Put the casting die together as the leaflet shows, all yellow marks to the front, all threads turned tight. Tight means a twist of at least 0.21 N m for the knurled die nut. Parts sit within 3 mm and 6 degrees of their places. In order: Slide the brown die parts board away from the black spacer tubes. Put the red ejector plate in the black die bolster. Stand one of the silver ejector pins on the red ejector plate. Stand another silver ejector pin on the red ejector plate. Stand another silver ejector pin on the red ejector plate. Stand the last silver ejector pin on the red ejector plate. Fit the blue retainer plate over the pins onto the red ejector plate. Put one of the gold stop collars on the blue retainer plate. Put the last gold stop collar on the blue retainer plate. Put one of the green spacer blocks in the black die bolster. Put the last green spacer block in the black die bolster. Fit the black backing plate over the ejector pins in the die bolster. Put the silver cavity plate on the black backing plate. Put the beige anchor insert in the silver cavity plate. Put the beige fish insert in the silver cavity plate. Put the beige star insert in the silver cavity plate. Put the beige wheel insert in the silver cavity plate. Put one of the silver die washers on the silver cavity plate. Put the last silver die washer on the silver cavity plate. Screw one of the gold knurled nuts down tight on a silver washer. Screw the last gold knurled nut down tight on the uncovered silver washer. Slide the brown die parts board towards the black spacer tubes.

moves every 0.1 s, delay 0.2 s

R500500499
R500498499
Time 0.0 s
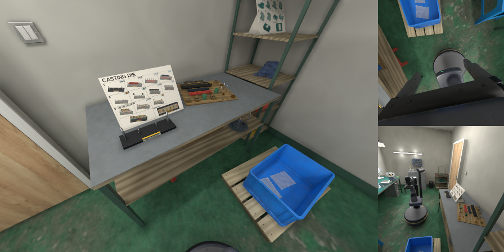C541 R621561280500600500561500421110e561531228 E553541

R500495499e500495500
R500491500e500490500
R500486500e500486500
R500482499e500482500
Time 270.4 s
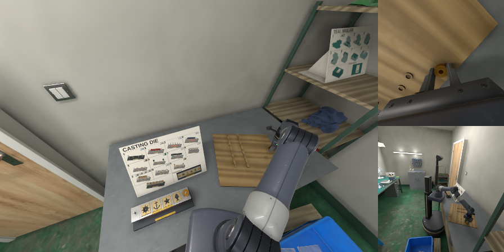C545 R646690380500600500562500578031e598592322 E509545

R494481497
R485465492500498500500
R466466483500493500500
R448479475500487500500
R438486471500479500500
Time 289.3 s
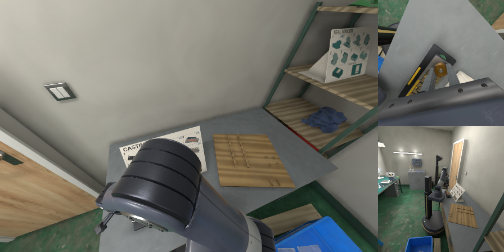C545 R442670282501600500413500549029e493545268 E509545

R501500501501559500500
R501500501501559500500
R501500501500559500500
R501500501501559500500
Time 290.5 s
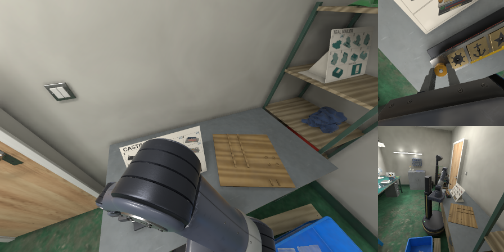C545 R442670281500600500600500493029e493545268 E509545

R502500501501559500500
R502500501500559500500
R502500501500559500500
R502500501501555500500
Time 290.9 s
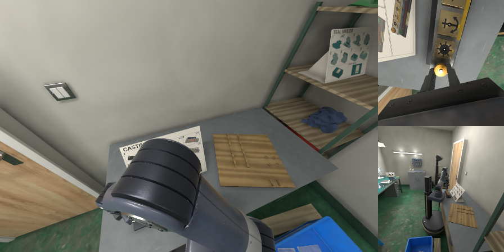C545 R442670282500600500557500418029e493545268 E509545

R502500501500534500500
R502500501500511500500
hold
hold
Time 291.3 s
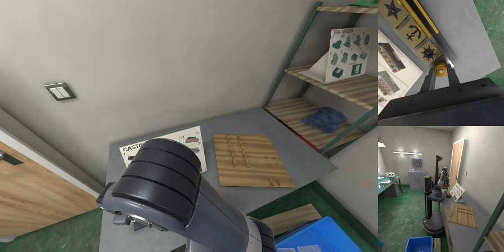C545 R442670282500600500496500400029e493545268 E509545

R502500501500475500511
R502500501500450500500
R501500501500441500500
R501499500500440500500
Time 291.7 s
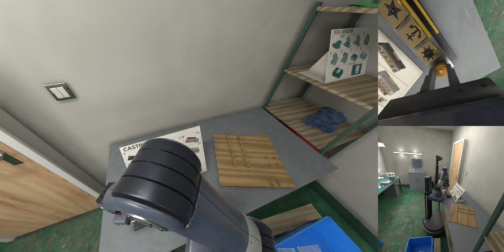C545 R442670282500600500521500402037e493546268 E509545

R501499500500441500500
R501499500500442500500
R500500500500441500500
R500500500500440500500
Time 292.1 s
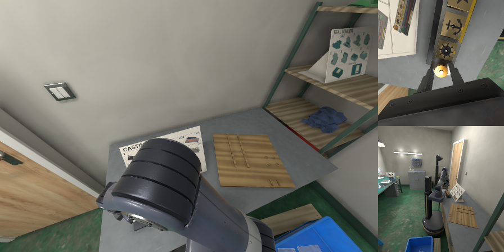C545 R442670282501600500590500456040e493546268 E509545

R501499500500441500500
R501499500500441500500
R501499500500441500500
R501500500500441500500
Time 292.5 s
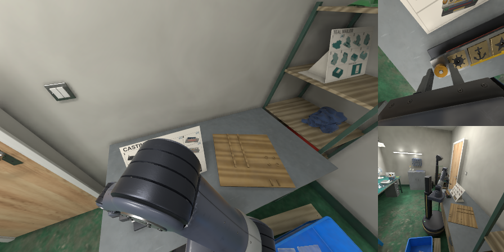C545 R442670282501600500591499543040e493546268 E509545

R501500500500441500500
R501500500500441500500
R501499500500440500500
R501499500500440500500
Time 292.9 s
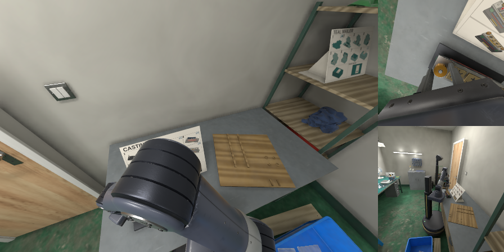C545 R442670282500600501523499597040e493546268 E509545

R501499500500441500500
R501500500500441500500
R501500500500441500500
R501499500500442500500
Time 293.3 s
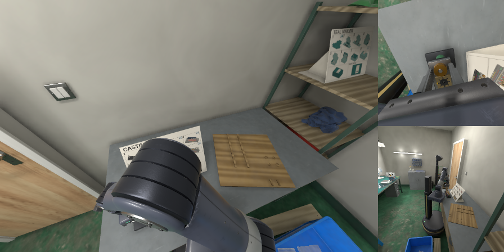C545 R442670282500600500438500578040e493545268 E509545

R501499500500441500500
R501499500501440500500
R501500500501440500500
R501500500500440500500
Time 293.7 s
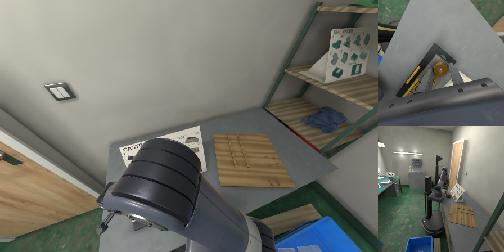C545 R442670282500600500400500501040e493545268 E509545

R501500500500440500500
R501499500500444500500
R501499500500465500500
R501499500500488500500
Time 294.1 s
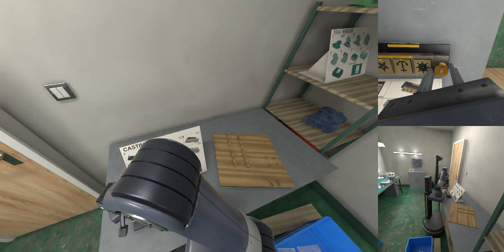C545 R442670282500600501437500423040e493545268 E509545

hold
hold
R500500500500525500460
R500500500500550500500
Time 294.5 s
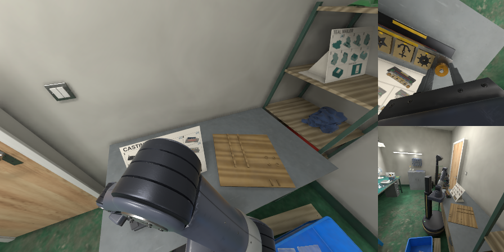C545 R442670282500600501454501411040e493545268 E509545

R501500500500560500500
R501499500500560501500
R502499500500559501500
R502499500500559500500
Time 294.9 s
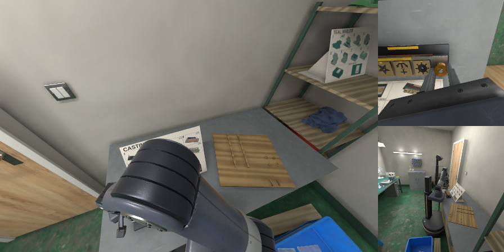C545 R442671282500600500407501462029e493546268 E509545

R501499500500559500500
R501499500500559500500
R501499500500558501500
R501499500500560501500
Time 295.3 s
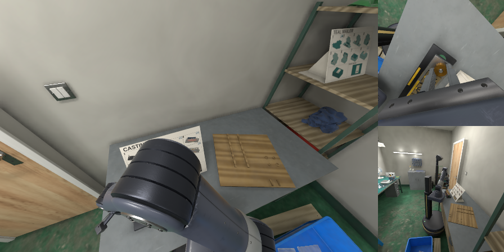C545 R442671282500600501413500549029e493546268 E509545

R501499501500559501500
R500499501500560500500
R500499501501559500500
R500499501501559501500
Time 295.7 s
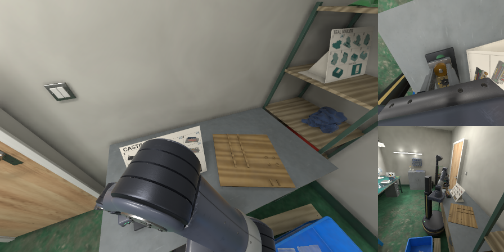C545 R442671282501600500485500599029e493546268 E509545

R500499501501560501500
R501499502501560501500
R501499502501559500500
R501499502501558500500
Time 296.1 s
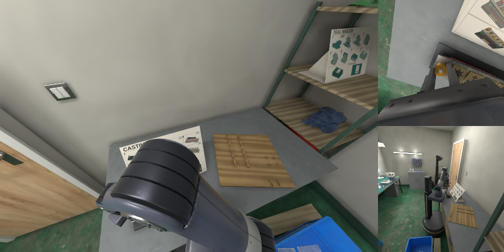C545 R442671281501600500568500573029e493546268 E509545

R501499502501560500500
R501499502501559500500
R501499502501560500500
R502499502501560500500
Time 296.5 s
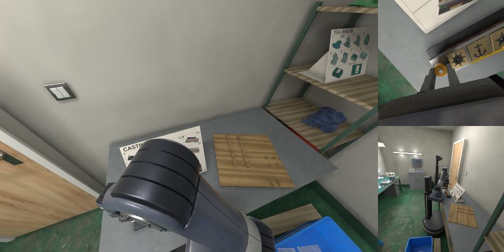C545 R442671281500600500600500494029e493546268 E509545

R502499502501560500500
R502499502501559500500
R502499502501560500500
R502499502500555500500
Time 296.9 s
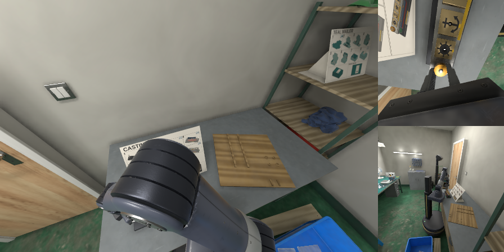C545 R442671281500600500557500418029e493546268 E509545

R502499501500534500500
hold
R502499501500502499500
hold
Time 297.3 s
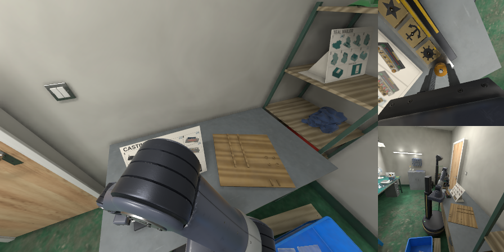C545 R442671282500600500496500400029e493546268 E509545

hold
R502499501500477500511
R502499501500454500500
R502499501500447500500
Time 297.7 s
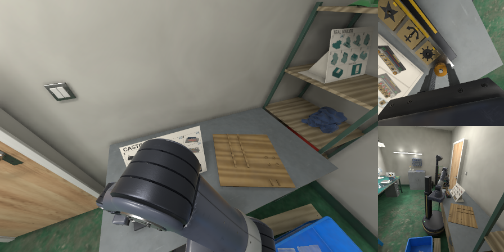C545 R442671282500600500500500400030e493546268 E509545

R501500500500446500500
R501500500500446500500
R501499500501447500500
R501499500501446500500
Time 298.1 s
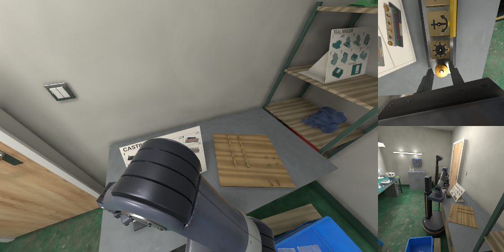C545 R442671282500600500571500430040e493546268 E509545

R501499500500446499500
R501500500500446499500
R501500500500446500500
R501499500500447500500
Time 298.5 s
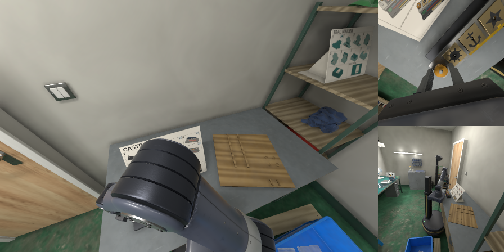C545 R442671282501600501600499504040e493546268 E509545

R501499500500446500500
R501500500500448500500
R502500500500447499500
R502499500500447499500
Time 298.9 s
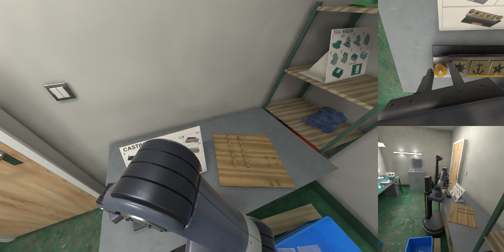C545 R442671282500600501566499575040e493546268 E509545

R501499500500446500500
R501499500500446500500
R501500500500446500500
R501500500500447500500
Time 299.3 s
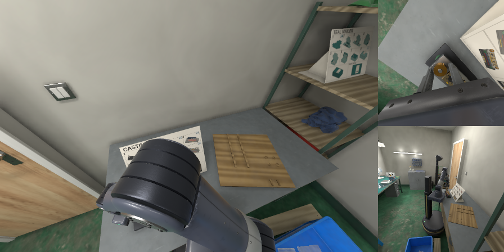C545 R442671282500600501491499600040e493545268 E509545

R501500500500451499500
R501499500500469499500
hold
hold
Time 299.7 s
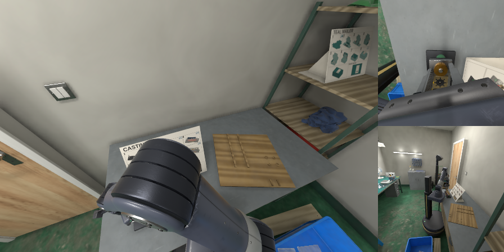C545 R442671282501600501426500568040e493546268 E509545

R501499500500500501500
hold
hold
R501500500500525500493
